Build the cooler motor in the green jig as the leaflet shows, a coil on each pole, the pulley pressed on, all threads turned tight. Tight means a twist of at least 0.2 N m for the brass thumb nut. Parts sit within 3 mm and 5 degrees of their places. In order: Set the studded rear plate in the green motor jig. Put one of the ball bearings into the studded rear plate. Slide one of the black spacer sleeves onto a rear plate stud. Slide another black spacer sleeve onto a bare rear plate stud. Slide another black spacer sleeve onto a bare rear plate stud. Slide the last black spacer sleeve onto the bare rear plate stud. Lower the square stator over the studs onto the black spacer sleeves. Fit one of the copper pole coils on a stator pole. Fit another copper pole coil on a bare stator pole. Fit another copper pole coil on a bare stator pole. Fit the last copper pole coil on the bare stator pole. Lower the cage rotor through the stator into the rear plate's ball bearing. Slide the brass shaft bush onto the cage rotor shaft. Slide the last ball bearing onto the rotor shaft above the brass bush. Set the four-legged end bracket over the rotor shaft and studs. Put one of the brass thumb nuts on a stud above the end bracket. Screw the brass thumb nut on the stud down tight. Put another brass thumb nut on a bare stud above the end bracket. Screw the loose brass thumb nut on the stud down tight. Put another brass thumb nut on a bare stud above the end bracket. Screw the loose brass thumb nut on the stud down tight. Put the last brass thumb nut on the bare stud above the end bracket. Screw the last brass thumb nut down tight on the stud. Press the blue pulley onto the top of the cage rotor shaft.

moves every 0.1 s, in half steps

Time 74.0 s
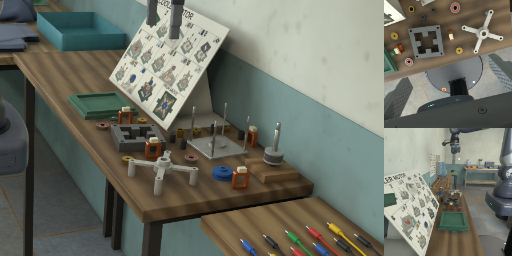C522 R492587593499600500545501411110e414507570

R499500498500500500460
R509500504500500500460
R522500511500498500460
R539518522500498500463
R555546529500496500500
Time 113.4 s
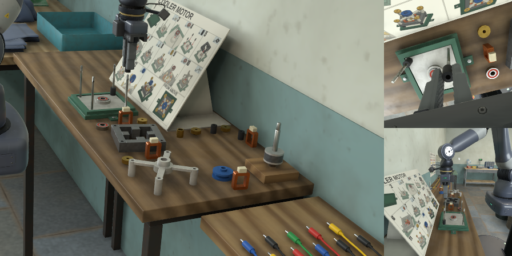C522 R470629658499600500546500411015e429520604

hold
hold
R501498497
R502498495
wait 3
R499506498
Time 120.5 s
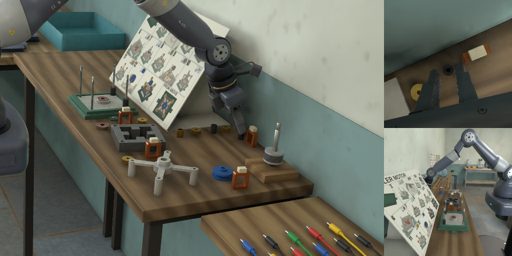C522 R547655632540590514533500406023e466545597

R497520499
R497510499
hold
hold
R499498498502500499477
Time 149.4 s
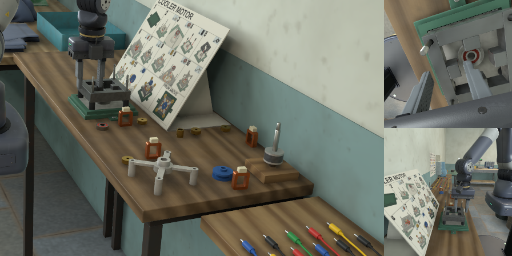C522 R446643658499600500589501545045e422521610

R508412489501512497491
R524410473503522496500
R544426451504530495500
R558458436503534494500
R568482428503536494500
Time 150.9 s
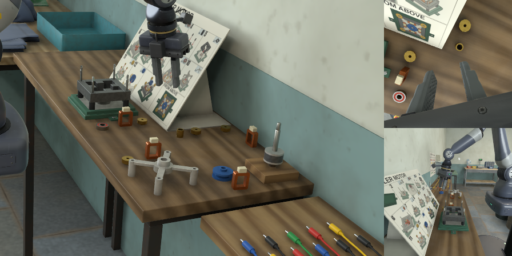C522 R500628627517598509589489455036e434516588

R587504489509534495500
R590502489511534496500
R590504489511536496500
R591504491511536496500
R594506492511534496500
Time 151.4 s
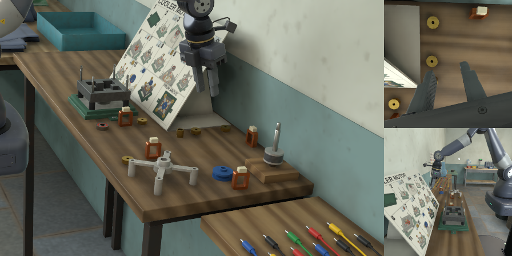C522 R525630625523597512569493428036e447524588

R597508490511532496500
R602512490513532495500
R603520492514532497500
R587538496511526499500
R569552501508518498500
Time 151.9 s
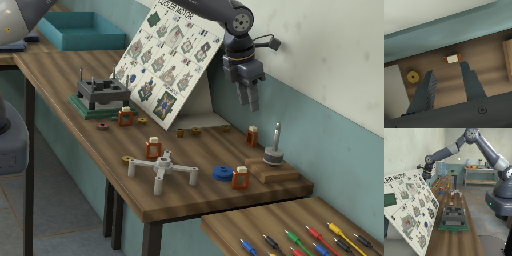C522 R551637623528595515546500411036e464538589

R538552502505510497500
R512538500
R498520501
hold
R497500499
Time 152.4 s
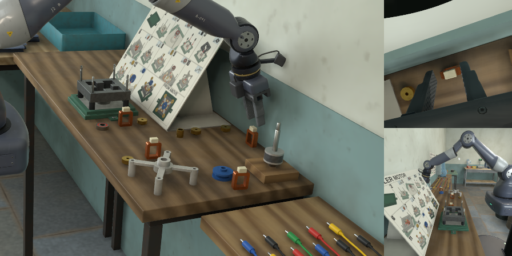C522 R555644624530594516544501410036e469545590

hold
hold
hold
R497498499
R496498500
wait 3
R500510500
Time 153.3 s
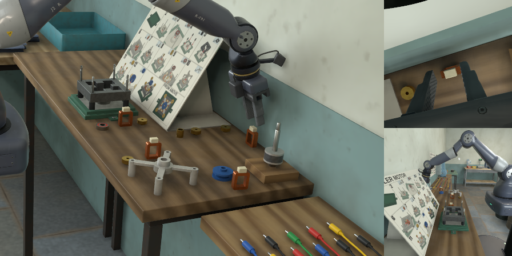C522 R554644624530594516544501410036e469545590

R500522500
R499524498
R499516498
R499508498
hold
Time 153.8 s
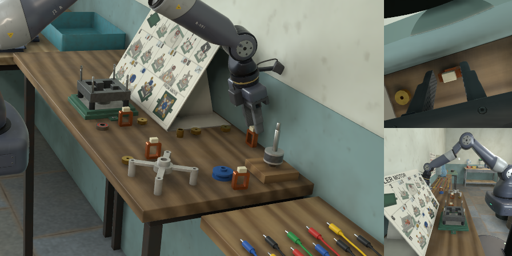C522 R554649624530594516544501410036e470547591

hold
hold
R497498499500500500464
hold
hold
hold
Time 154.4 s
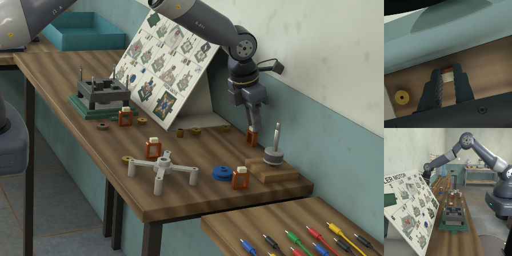C522 R554649624530594516544501410017e470547591

hold
hold
R499488498
R499470498
R492444498
R480420497
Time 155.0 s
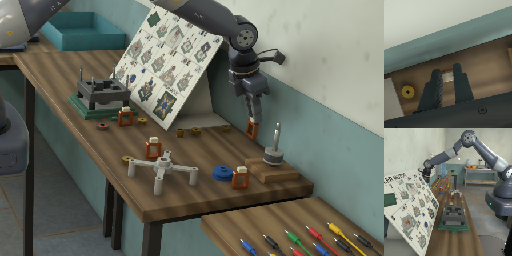C522 R553641624530594516544501410017e468544590

R464408497
R452410499
R433424503
R417446507
R404460512
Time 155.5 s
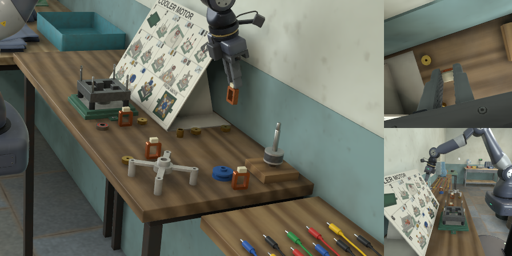C522 R536622625530594516544501410017e452527587

R398468513498498501500
R396476514
R396482514
R399484515
R395484517
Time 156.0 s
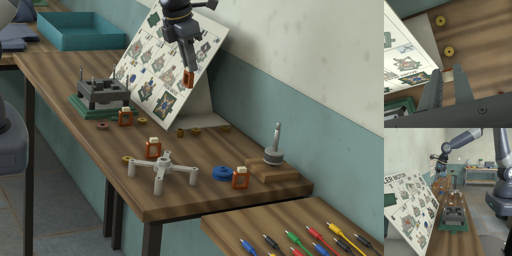C522 R508616629530594515544500410017e432514585

R395484521
R398484526
R403482535
R407480542500498500500
R414480552
